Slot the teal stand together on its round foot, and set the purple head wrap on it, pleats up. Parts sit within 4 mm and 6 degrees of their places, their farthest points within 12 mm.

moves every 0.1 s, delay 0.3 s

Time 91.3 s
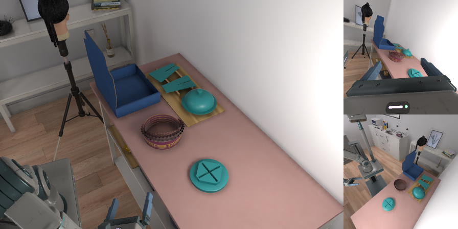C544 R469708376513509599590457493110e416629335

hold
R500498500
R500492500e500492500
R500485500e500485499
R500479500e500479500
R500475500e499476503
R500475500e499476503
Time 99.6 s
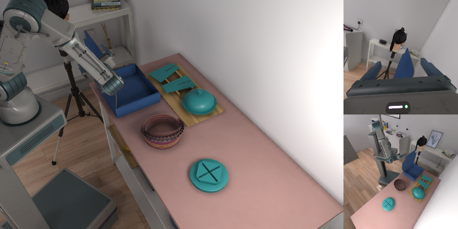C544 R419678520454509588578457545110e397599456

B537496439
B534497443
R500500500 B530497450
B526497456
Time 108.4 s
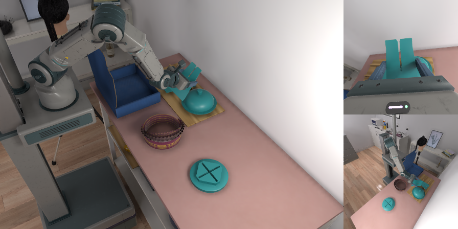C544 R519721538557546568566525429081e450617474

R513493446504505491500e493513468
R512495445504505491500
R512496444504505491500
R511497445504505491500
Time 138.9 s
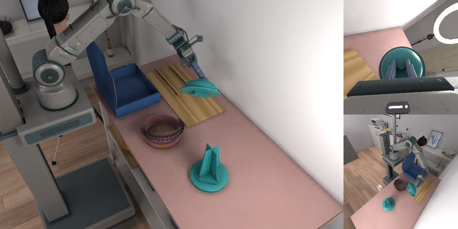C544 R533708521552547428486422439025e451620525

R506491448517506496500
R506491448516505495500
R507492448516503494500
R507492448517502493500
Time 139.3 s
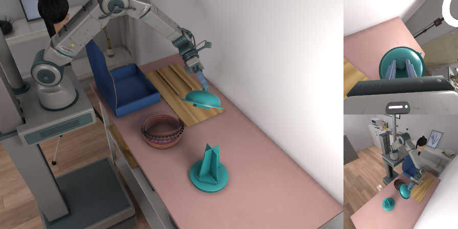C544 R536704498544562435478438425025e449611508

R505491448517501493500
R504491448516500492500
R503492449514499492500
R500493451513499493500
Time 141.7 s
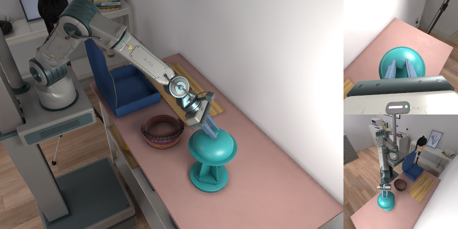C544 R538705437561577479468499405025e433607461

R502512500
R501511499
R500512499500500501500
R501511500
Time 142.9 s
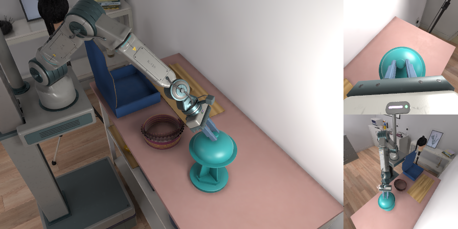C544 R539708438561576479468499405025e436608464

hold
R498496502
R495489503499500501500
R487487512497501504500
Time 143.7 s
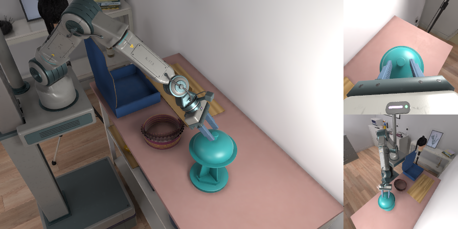C544 R536705439558578477468496405049e434605464

R472519543498503505500
R476524544500503503500
R478526544501503502500
R480528543501503501485
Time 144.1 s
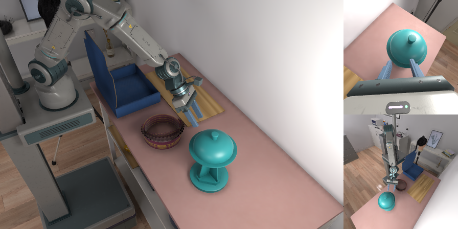C544 R522708456548582469465485408049e431598480

R481530543502502500500
R482531543503502500500e514510516
R483532542504502499500
R484532541504502499500
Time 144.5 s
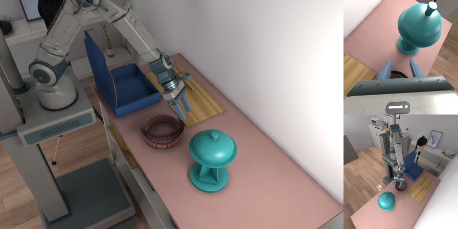C544 R512719475544584467462484409039e435599492

R484532543504502498500
R485531541505502498500
R486529537505502497500
R488526532505502497500
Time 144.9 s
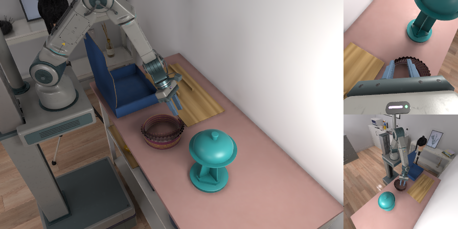C544 R504734496544585470459490410034e444606501

R491522526504501498500
R494519517503501499500
R498516507e512515497
R501511501501500499500e509511495
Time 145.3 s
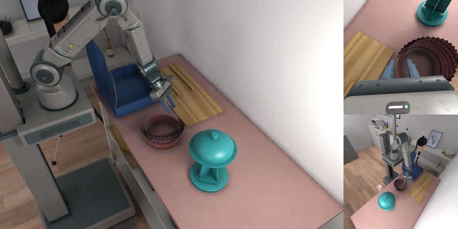C544 R498745510546585474456497410034e450612505

hold
hold
hold
R501508498500501501500
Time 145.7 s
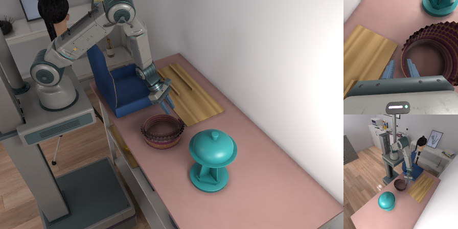C544 R497752515547585476455500411034e455619505

R502515496500502500500
R502518496500502500500
R502518497500502500500
R502517498
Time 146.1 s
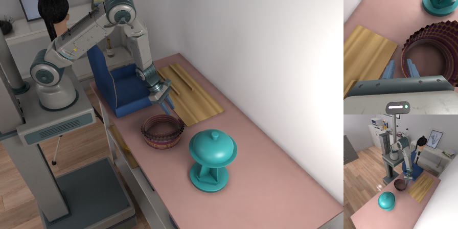C544 R497753514547585476455500411034e456620505

R502514499
R501508499
hold
hold
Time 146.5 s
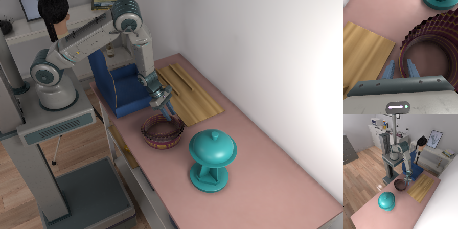C544 R498761513546585475453500412034e461627505

R500500500500500500475
hold
R500501500
hold
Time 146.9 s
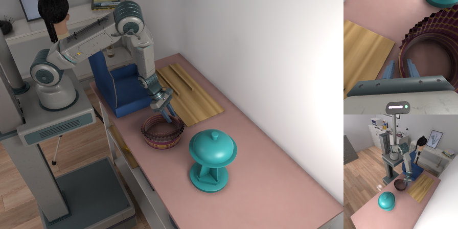C544 R499763513546585475453500412034e462629504

hold
hold
R500492500500498500500
R500480501499495501500
R500465501498491501500
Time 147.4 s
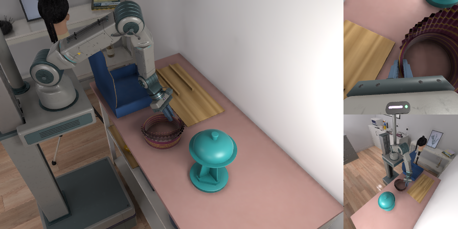C544 R499763513546585475453500412012e462629504

R501454501496487502500
R501450498496483502500
R501452497496482502500
R502457493496482503500
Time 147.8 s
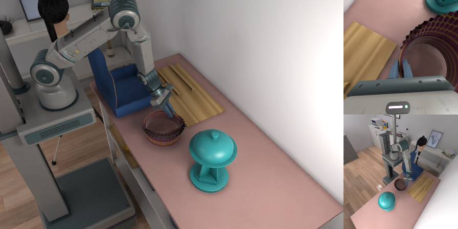C544 R499755513548585478460499409012e457621504

R503462490497482503500
R503466487497482503500
R503468485497482503500
R504470484497481503500
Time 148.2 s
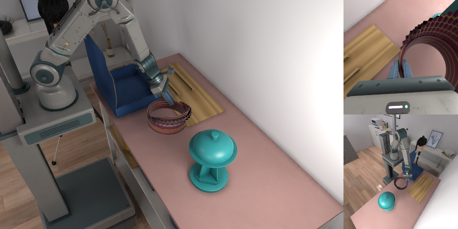C544 R499735512549586486485492401012e440603503

R504471483497481503500
R504471482497482503500
R504471482498482503500
R504472480498482504500
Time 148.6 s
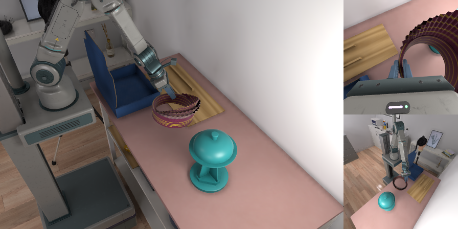C544 R501720506548588497514489402012e427594502

R504473476499482504500
R504473475499482503500
R504473474500482503500
R505473474500481503500
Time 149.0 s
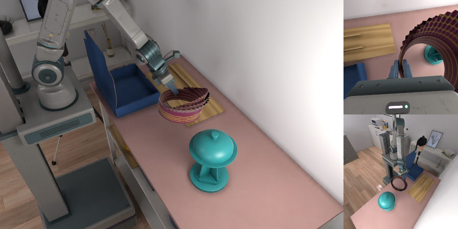C544 R502708498543590507541488410011e419590505

R506474471501481503500
R506475469502482503500
R507476466502482503500
R509479462503482503500
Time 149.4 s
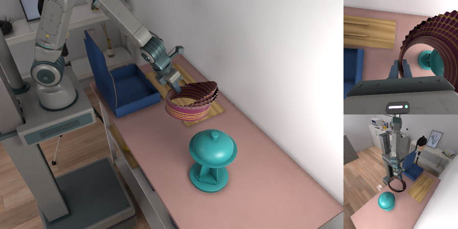C544 R504696487535592519566491425011e418589499

R511483459504482502500
R514489455505483501500
R515495453506484500500
R516504452507484499500
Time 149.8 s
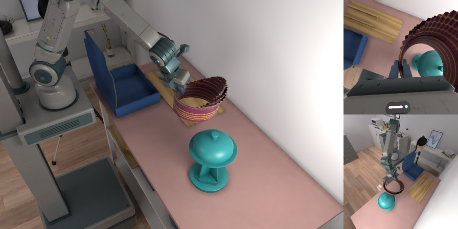C544 R507685472523592531584497446011e425593491

R515512455507485499500
R510525470506489498500
R505535486505493498500
R501531497503497498500
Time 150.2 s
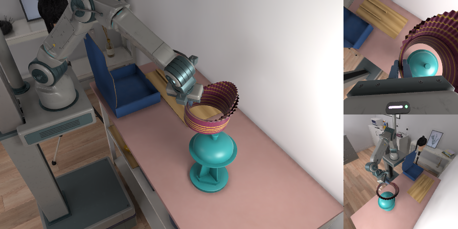C544 R514683451513589544595501470011e439605476

R501522500501499498500
R500511501500499499500
hold
hold
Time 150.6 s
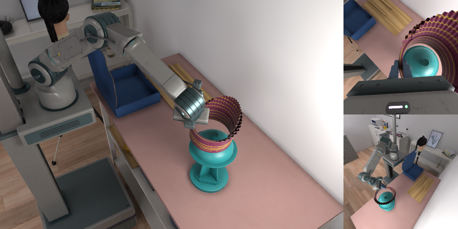C544 R517696443508585552598501482011e447618465

hold
R499504500502499497500
R499509500503498495500
R499512499503498494500
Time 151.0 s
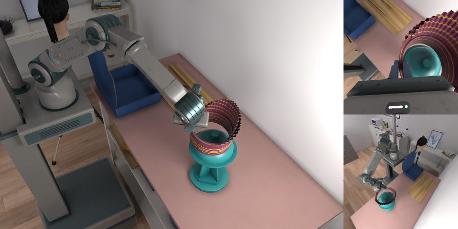C544 R517698443508585552599501483011e448619464

R499513500503498495500
R499513500502499497500
R500512500
R500512500
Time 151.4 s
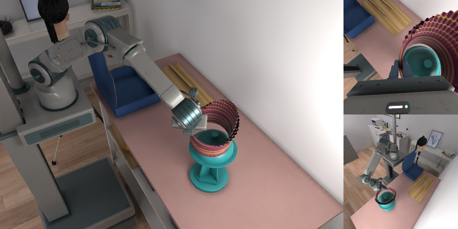C544 R516702443512582556599496485011e447620462

R500512500e501505494
R500512500
R499512500
R500511500
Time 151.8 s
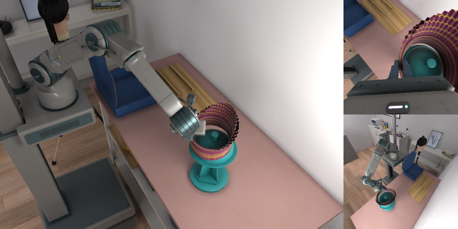C544 R516707443514581557599493486011e448622461

R500510500500499500507
R499507500
R498503500
R498500501
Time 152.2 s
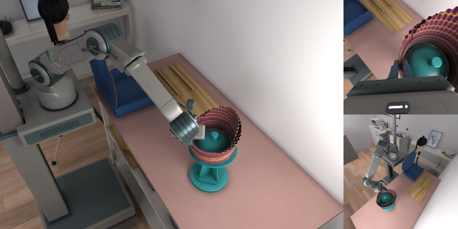C544 R516713443514581557599493486012e449624459

hold
hold
hold
R500493499
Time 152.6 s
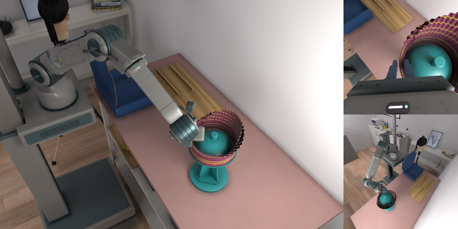C544 R516715443513581557599493487019e449625459

R499484498
R498474497
R497466495500500500540
R494460491500500500540
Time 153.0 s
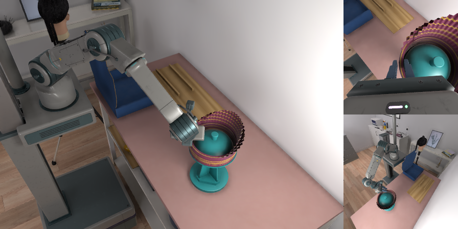C544 R516713443513581557599493487019e449624459

R491459488500500500540
R490461488501500500523
R491465489
R493474492500500500500
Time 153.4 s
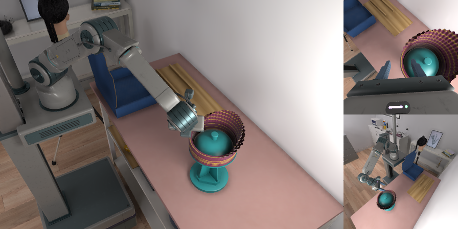C544 R514697440513581557599493487061e445619460

R495482495
R498491498
hold
hold
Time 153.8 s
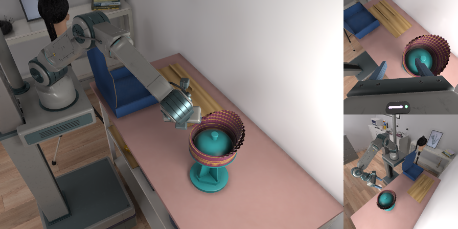C544 R510684435514581557599493486079e440614459

hold
hold
hold
hold
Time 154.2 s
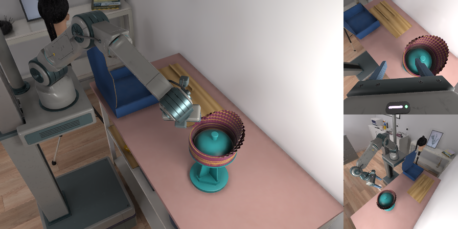C544 R510682435514581557599493486079e440614459

hold
hold
hold
hold
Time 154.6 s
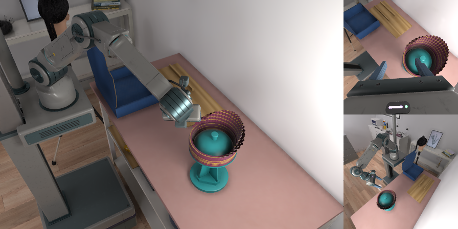C544 R510682435514581557599493486079e440614459

hold
hold
hold
hold
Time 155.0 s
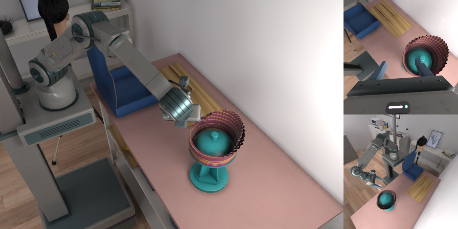C544 R510682435514581557599493486079e440614459

done
